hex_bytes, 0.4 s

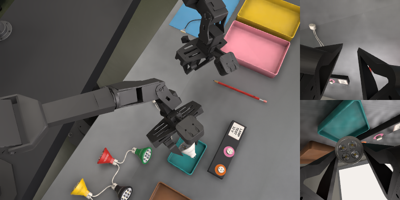R 75 655 123, 41 75 -52, 80 -2 60, 46. L 101 658 358, -16 97 -18, 82 23 52, 32. Camera 729, -4 93 37, 100 4 0

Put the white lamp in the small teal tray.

80581C8447EA81C7FD740800800800800800800833
